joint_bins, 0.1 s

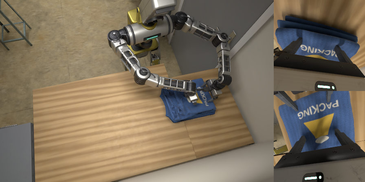R joints 90 -8 -99 54 -76 62 -23, 505 160 98, 5 37 -93, 99 -13 0, 99. L joints 78 49 -82 78 -88 84 110, 513 279 67, -2 -17 -98, 99 -13 0, 109. Torso joints 375. Base. Camera 748 -375 1223, -34 16 -93, 36 93 3

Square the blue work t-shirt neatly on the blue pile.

128 128 128 128 128 128 128 230 128 128 128 128 128 128 128 253 128 128 128 128
